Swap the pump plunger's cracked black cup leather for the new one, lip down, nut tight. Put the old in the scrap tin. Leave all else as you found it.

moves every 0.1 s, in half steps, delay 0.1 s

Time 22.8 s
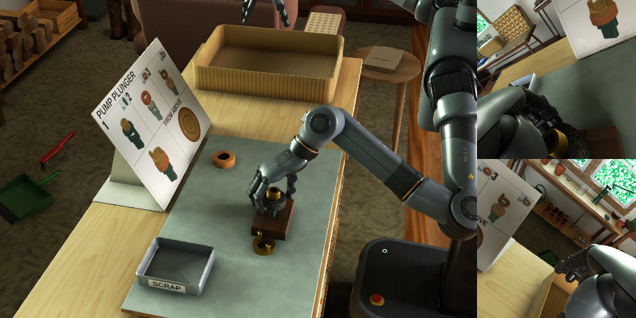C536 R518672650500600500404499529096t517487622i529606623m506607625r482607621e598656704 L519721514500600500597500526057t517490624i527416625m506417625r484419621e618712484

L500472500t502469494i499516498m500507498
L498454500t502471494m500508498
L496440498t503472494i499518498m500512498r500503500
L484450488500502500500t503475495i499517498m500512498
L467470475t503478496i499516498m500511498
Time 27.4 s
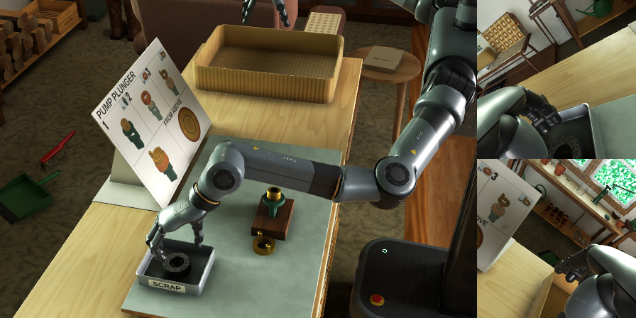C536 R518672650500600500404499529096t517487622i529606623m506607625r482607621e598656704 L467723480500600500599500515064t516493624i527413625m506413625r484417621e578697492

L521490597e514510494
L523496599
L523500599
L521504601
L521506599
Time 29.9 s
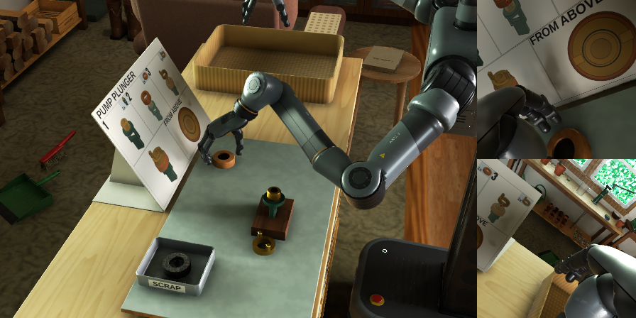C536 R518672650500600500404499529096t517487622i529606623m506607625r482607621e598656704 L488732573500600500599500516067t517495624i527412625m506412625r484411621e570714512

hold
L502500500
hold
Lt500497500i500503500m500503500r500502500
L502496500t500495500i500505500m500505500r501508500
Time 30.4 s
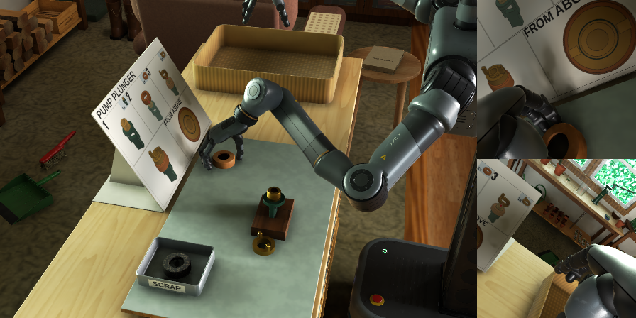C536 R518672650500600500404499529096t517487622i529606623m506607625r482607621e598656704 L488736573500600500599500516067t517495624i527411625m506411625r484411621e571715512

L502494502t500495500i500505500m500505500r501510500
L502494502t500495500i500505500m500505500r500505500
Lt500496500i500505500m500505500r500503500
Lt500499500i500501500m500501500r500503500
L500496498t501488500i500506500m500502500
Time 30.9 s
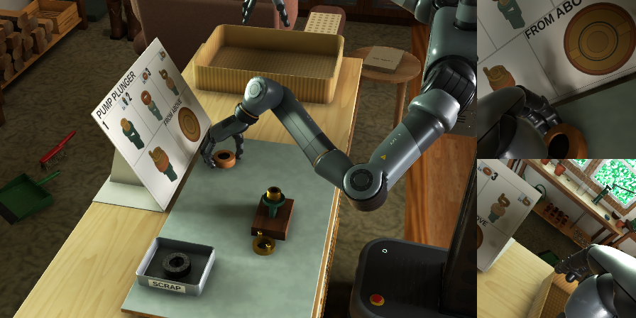C536 R518672650500600500404499529096t517487622i529606623m506607625r482607621e598656704 L489735574500600500599500516056t517490624i527417625m506418625r484419621e570715512

L504478492t501476497i499511499m500505499
L510456484t502469494i499516498m500508498
L519446461500502500500i499517498m500509498e509478468
L530446439i499519498m500512498r500503500
L538450427500502500500t503476496i499518498m500511498
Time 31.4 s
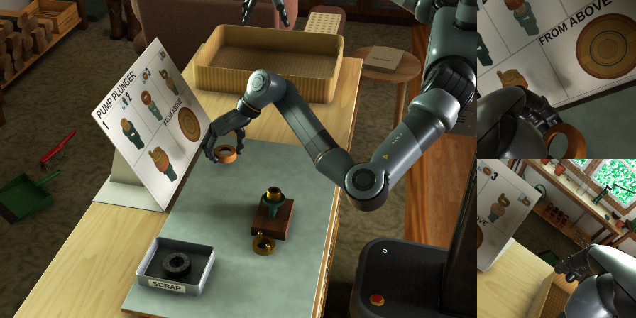C536 R518672650500600500404500529096t517487622i529606623m506607625r482607621e598656704 L491727569500600500599500515053t516486623i527417625m506417625r485422621e571712508

L540456423t503479496i499515498m500510498
L540460419t503481497i499513498m500509498
L542462419500502498500t503484498i499512499m500508499
L542466417t503485498i499510499m500507499
L541468415m500506499
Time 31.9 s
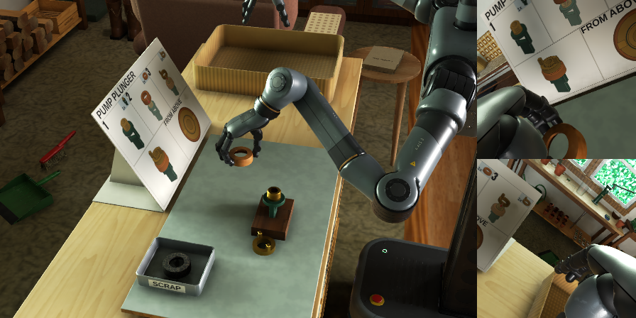C536 R518672650500600500404500529096t517487622i529606623m506607625r482607621e598656704 L502715548500600500599500513053t516488624i527418625m506418624r485425621e584708494

L543472415500502500500t502486498
L543474415t502484498
L543480415498502498500t502483498i499511499
L541488415t502482498m500506499
L536502429t502481498i499512499
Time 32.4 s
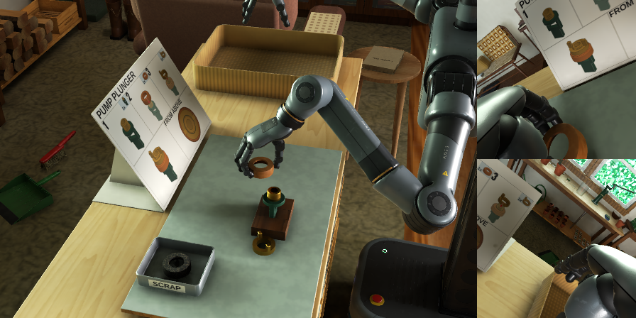C536 R519672650500600500404499529096t517487622i529606623m506607625r482607621e598656704 L513708525499600500599501511054t517488623i527418625m506418624r485425621e601711487

L526516447
L515532472m500507499
L506540490500500500500
L500528498
Lt502482498i499511499
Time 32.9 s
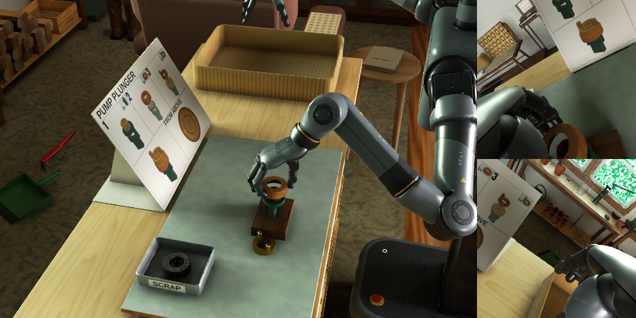C536 R518672650500600500404499529096t517487622i529606623m506607625r482607621e598656704 L519713514500600500599500511053t517488623i527418625m506418624r485425621e613716488

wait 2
L500500500
L500502500
L500506498
L502510498
L502510500
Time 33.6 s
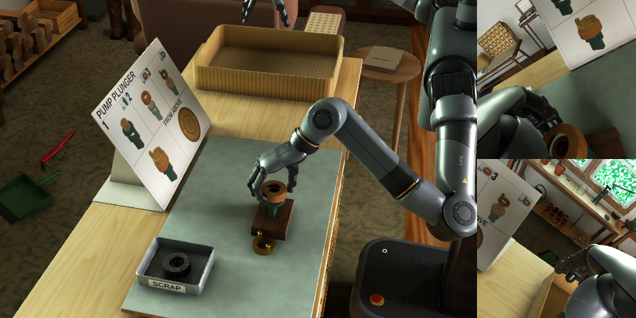C536 R518672650500600500404499529096t517487622i529606623m506607625r482607621e598656704 L519715513500600500599500511053t517488623i527418625m506418625r485425621e614717488

L500510502t501483498m500506499
L500512500
L500514500
L500512500
L500510500
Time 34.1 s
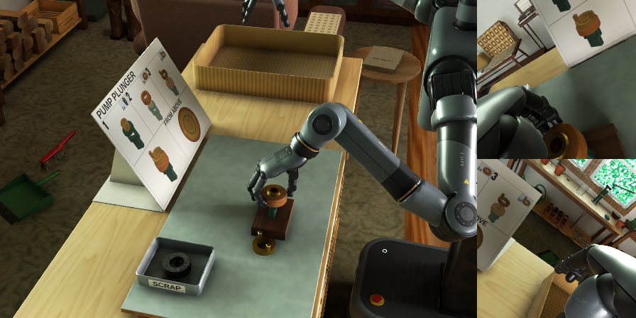C536 R518672650500600500404499529096t517487622i529606623m506607625r482607621e598656704 L519718514500600500599500511053t517488623i527418625m506418625r485425621e616718489

L500510500
L500510500
L502510498
L502508498
L500506500
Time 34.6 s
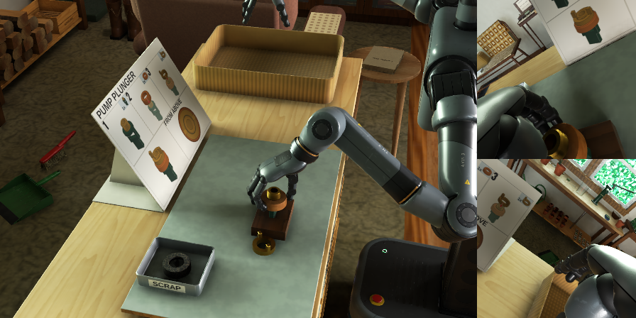C536 R518672650500600500404499529096t517487622i529606623m506607625r482607621e598656704 L519721513500600500599500511053t517488623i527418625m506418625r485425621e617719489

L500508500
L500500500
hold
hold
hold
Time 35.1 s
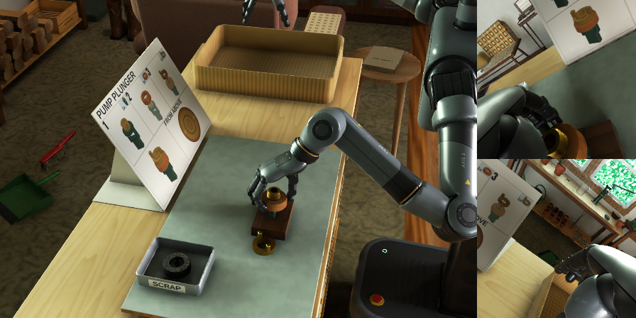C536 R518672650500600500404499529096t517487622i529606623m506607625r482607621e598656704 L519721514500600500599500511053t516488623i527418625m506418624r485425621e617719489

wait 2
Lt502486499i499509499m500505499
Lt501495500i500503500m500502500
Lt500501500i500499500m500499500
Lt500501500i500499500r500498500
Lt500501500i500498500m500498500r500497500
Lt500502500i500498500m500498500r500496500
Lt500504500i500496500m500496500r500496500
Li500497500m500497500
Li500499500m500499500r499493500
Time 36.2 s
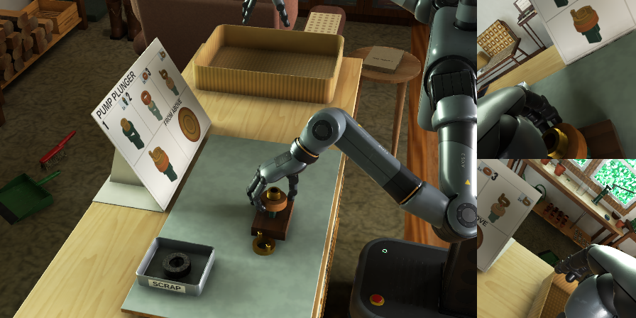C536 R518672650500600500404499529096t517487622i529606623m506607625r482607621e598656704 L519721513500600500599500511061t516492623i527414625m506415625r485421621e617719489

Lr499493500
Lt500499500
hold
L500498500
L500480498
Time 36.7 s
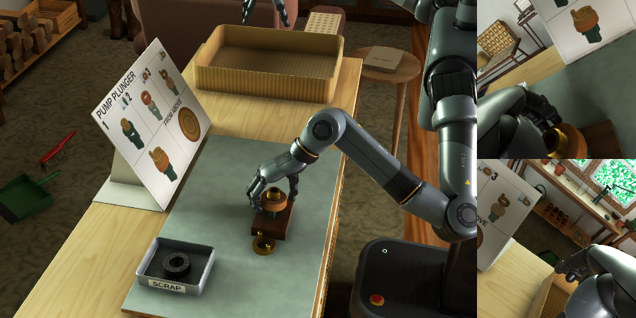C536 R518672650500600500404499529096t517487622i529606623m506607625r482607621e598656704 L519721513500600500599500511063t516493623i527413625m506414625r484413621e617719489

L498458494
L491458480
L487472460
L480494441
L478516429
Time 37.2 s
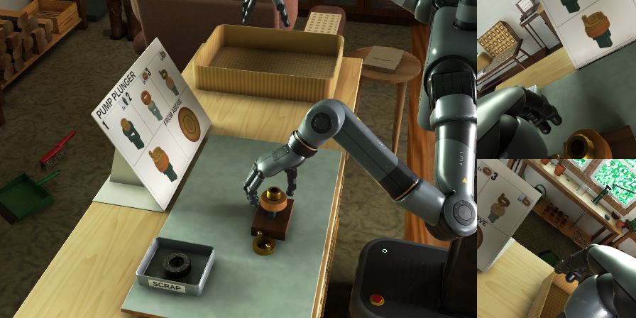C536 R518672650499600500404499529096t517487622i529606623m506607625r482607621e598656704 L517713507500600500599500511063t517493623i527413625m506414625r484413621e613716488

L478538429
L482552439
L489558462
L496556484
L500536494
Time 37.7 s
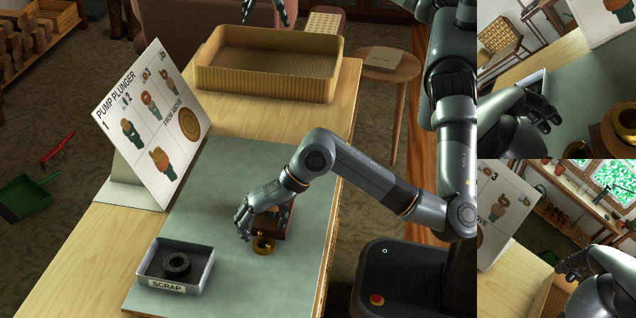C536 R518672649500600500404499529096t517487622i529606623m506607625r482607621e598656704 L512725492500600500599500511063t516493623i527413625m506414625r484413621e616718489

hold
hold
L500498502500502500500
hold
hold
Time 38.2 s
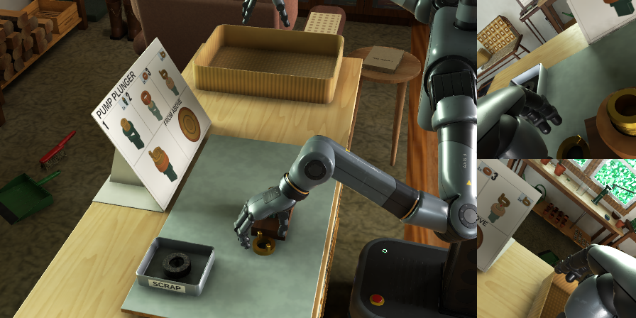C536 R518672650500600500404499529096t517487622i529606623m506607625r482607621e598656704 L512728492500600500599500510063t516493623i527413625m506414625r484413621e617720490

L500516500500512500500t500499500i500502500m500501500r500502500
L502534498500524500500t500495500
L502538498500526500500t500499500
L500532500500524500500
L500520502500516500500
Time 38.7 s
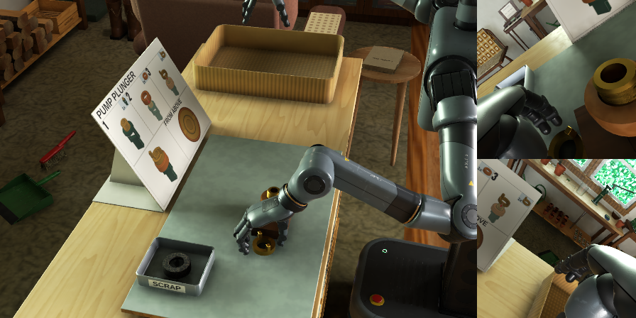C536 R518672650500600500404499529096t517487622i529606623m506607625r482607621e598656704 L512734491500600500600500494060t517491624i527415625m506414625r484415621e619720490

hold
hold
hold
L502500500t500497500i500503500m500503500r500502500
L504500500t500492500i499508500m500508500r501508500
Lt500499500i500501500m500502500r500506500
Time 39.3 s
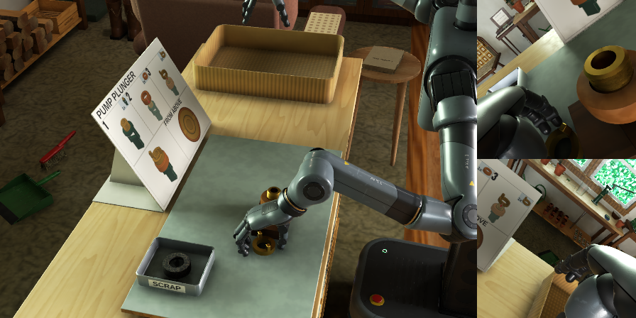C536 R518672650500600500404499529096t517487622i529606623m506607625r482607621e598656704 L512736492500600499599500489058t516490623i527417625m506416624r484416621e620720490

Lt501492500i500504500m500502500r500505500
Lt501481497i499510499m500505499r500504500
Lt502470494i499517498m500509499
Lt502473493i499517497
L500496500t503473493i498520496m500510498r500503499
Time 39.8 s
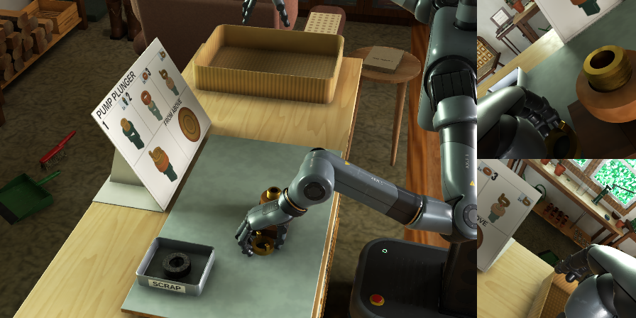C536 R518672650500600500404499529096t517487622i529606623m506607625r482607621e598656704 L513736492500600500599500489044t516481623i527421625m506421624r485425621e620720490

L500474500t504473493m500511498r500503499
L500444500500498500500i498521496r500503500
L500420502500494500500i498520496
L500408506500488500500
L502406514500482500500t504475494i499518497m500509498
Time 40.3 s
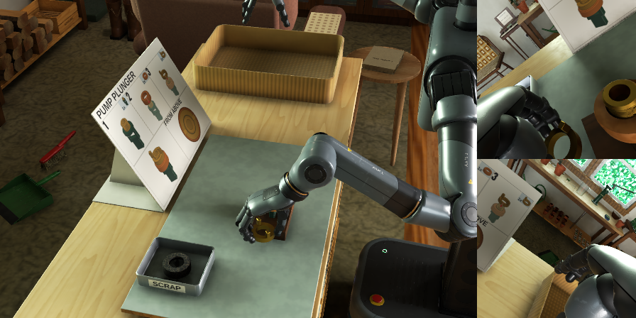C536 R518672650500600500404499529096t517487622i529606623m506607625r482607621e598656704 L513723492500600500600500493043t516481623i526421625m506422625r485428621e617717488

L507414528500480500500t504477494i499517497m500508498
L513432546500480500500t504478495i499516497
L518452561500480500500
L520482573500480500500t503478495e494490496
L520510575500480500500m500507499
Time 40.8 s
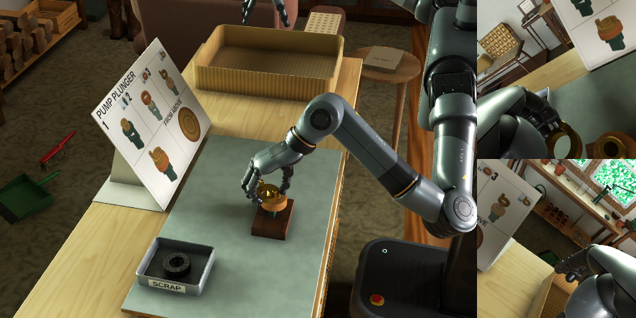C536 R518672650500600500404499529096t517487622i529606623m506607625r482607621e598656704 L516705503500600500599500512044t517482623i526421625m506422624r485428621e610712486

L518528555500484498500
L511534532500490498500
L504522514
hold
Lt502479496i499515498
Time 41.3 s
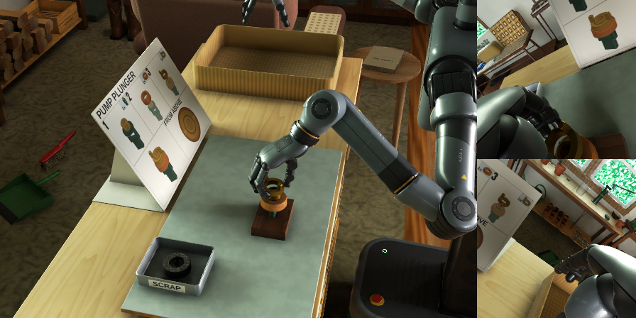C536 R518672650500600500404499529096t517487622i529606623m506607625r482607621e598656704 L519711514500600500597500522044t517482623i526421625m506422625r485428621e612712486

hold
hold
L502502498
L504506498
L504508500
